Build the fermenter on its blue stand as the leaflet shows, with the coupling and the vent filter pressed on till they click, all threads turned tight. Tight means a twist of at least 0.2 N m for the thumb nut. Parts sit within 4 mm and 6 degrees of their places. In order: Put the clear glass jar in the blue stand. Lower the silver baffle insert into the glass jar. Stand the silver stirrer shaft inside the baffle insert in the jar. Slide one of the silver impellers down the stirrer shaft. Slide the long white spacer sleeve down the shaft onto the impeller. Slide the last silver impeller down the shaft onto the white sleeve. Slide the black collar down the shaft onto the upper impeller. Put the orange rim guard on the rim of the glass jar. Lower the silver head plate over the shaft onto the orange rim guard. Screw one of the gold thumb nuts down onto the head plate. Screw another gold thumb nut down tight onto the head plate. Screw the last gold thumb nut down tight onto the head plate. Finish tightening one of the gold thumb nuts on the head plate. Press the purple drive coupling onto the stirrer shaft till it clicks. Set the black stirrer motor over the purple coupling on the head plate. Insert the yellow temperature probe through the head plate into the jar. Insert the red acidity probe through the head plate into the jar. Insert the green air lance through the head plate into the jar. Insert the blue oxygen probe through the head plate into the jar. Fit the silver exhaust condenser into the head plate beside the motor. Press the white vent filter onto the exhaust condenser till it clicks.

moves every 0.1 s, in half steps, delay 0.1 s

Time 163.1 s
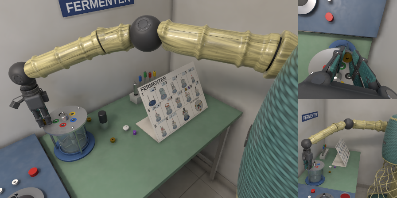C537 R380647411502600499460501592022e494555414

R495496498501604502500
R493496499501604502500
R493496499501604502500e498492492
R494494501504606503500
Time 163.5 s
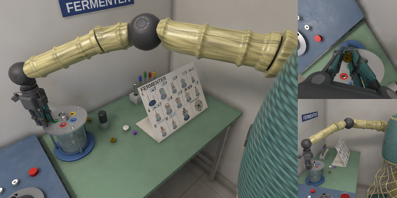C537 R380647411502600499536500593022e493553412

R494494501504606503500
R494494501501604502500
R494494501501604502500e497490490
R496494500503604501500
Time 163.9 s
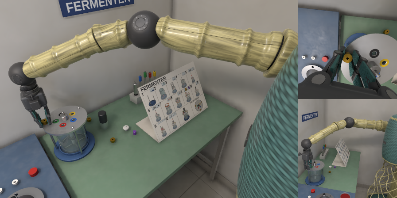C537 R379647411501600499592499540022e493551410

R496494500503606501500
R496494500503606501500e496490487
R496494500503604501500
R496494500501606502500
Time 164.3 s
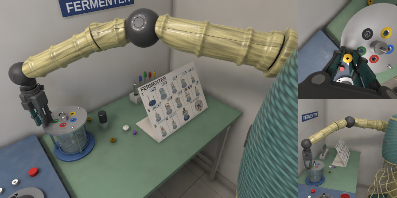C537 R379647411501600499596499473022e492549408

R496494500501608502500
R496492500503594501500
R496492500503570501515
R496492500501540502500
